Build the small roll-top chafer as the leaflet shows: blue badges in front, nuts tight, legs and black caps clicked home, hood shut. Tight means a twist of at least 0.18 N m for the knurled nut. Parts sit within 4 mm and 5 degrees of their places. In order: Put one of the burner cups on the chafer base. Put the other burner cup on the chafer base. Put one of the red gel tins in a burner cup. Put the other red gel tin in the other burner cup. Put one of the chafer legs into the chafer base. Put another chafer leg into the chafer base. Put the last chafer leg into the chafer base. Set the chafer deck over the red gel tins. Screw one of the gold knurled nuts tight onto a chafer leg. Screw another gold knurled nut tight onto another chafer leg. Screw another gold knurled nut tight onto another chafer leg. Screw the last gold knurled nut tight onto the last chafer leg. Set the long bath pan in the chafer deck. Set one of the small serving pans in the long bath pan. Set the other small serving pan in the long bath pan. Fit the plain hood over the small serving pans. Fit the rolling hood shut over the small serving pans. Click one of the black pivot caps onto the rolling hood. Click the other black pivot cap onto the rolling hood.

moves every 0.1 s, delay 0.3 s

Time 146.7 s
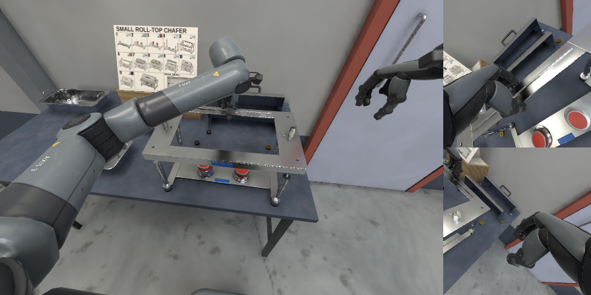C546 R601564343500600500494500600043t517517623i526577625m506577625r487540567e632541236 L512592377494598483484482403034t518476624i526425625m506425624r485427621e438563311

Li499517496r500502500
hold
hold
L499497499498500500500
L500501500495500501500
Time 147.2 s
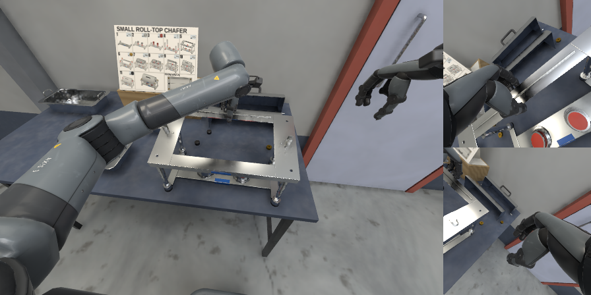C546 R601564343500600500494500600043t517517623i526577625m506577625r487540567e632541236 L512593377494598483484482403037t517477624i526424624m506424625r485426621e438564311

L502508501490500504500
L503513501489500504500
L502514500493500503500
L500513499496500502500
L499512499
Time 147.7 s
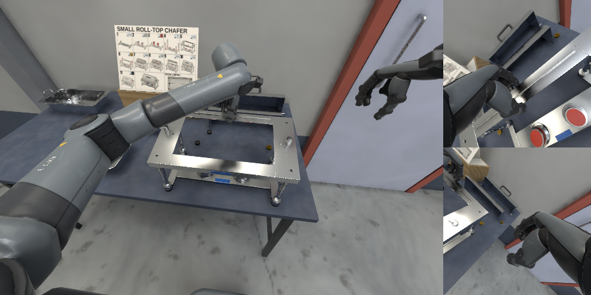C546 R601563343500600500494500600043t517517623i526577625m506577625r487540567e632541236 L513596377491597476484475405037t517477624i526424624m506424625r485426621e441563312

L499510499
L500505499t502468488i499517497e499500499
Le498498500
hold
hold
